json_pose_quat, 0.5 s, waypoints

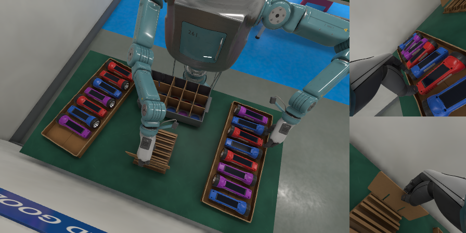R 699 -44 916, 19 0 -98, 98 3 19, 0, tips 15 40 124, 21 53 125, 4 53 125. L 434 420 884, 0 -1 -100, -100 3 0, 27, tips 15 -18 124, 15 -76 125, 6 -44 74. Base. Camera 776 65 1642, -37 -8 -93, -33 94 5
{"right": {"position": [0.699, -0.044, 0.916], "rotation": [0.069, 0.695, 0.713, 0.069], "gripper": 0.000, "thumb": [0.015, 0.040, 0.124], "index": [0.021, 0.053, 0.125], "middle": [0.004, 0.053, 0.125]}, "left": {"position": [0.434, 0.420, 0.884], "rotation": [0.003, 0.695, -0.719, 0.004], "gripper": 0.027, "thumb": [0.015, -0.018, 0.124], "index": [0.015, -0.076, 0.125], "middle": [0.006, -0.044, 0.074]}, "base": [0.000, 0.000, 0.000]}

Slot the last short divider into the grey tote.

{"right": {"position": [0.645, -0.073, 0.986], "rotation": [0.044, 0.598, 0.798, 0.055], "thumb": [0.017, 0.054, 0.118], "index": [0.020, 0.044, 0.121], "middle": [0.004, 0.048, 0.122]}, "left": {"position": [0.435, 0.420, 0.885]}, "base": [0.000, 0.000, 0.001]}
